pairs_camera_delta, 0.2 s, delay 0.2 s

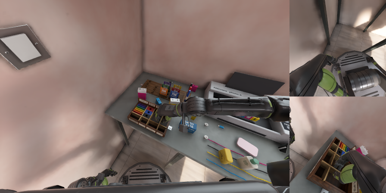R 93 136 552, -7 65 76, -88 -40 26, 6, tips 15 37 125, 24 58 125, 6 58 126, -10 42 56, -22 42 51. L -190 526 585, 56 78 29, 11 28 -95, 96, tips 15 12 123, 21 -106 124, 4 -106 125, -13 -107 122, -28 -104 102. Base. Head -2 48. Camera 1342, 0 -67 -74

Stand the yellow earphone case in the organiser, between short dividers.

R: position x=+0 y=-10 z=-11 grip=+7 thumb thumb_x=+0 thumb_y=-4 thumb_z=+0 index index_x=+0 index_y=+3 index_z=+0 middle middle_x=+0 middle_y=+2 middle_z=+0 ring ring_x=+0 ring_y=-1 ring_z=+7 little little_x=+1 little_y=-2 little_z=+4 | L: position x=+0 y=+0 z=+0 | base forward=+0 left=+0 turn_left=+0.0
